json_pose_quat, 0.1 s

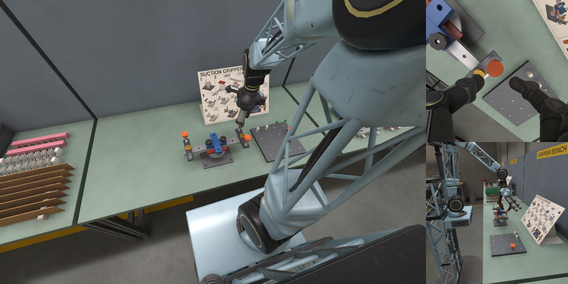R 481 -115 202, 5 -3 -100, 68 -73 6, 38, tips 0 -32 175, 30 122 159, 0 30 178, -30 123 159. Base. Head -17 54. Camera 10 182 755, 56 -17 -81, -29 -96 0
{"arm": {"position": [0.481, -0.115, 0.202], "rotation": [0.025, 0.929, 0.368, 0.018], "gripper": 0.038, "thumb": [0.000, -0.032, 0.175], "index": [0.030, 0.122, 0.159], "middle": [0.000, 0.030, 0.178], "ring": [-0.030, 0.123, 0.159]}, "base": [0.000, 0.000, 0.000], "head": [-0.296, 0.941]}

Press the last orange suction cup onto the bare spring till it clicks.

{"arm": {"position": [0.478, -0.169, 0.198], "rotation": [0.029, 0.930, 0.367, 0.017], "thumb": [0.000, -0.032, 0.176], "index": [0.030, 0.126, 0.156], "middle": [0.000, 0.029, 0.178], "ring": [-0.030, 0.125, 0.157]}}
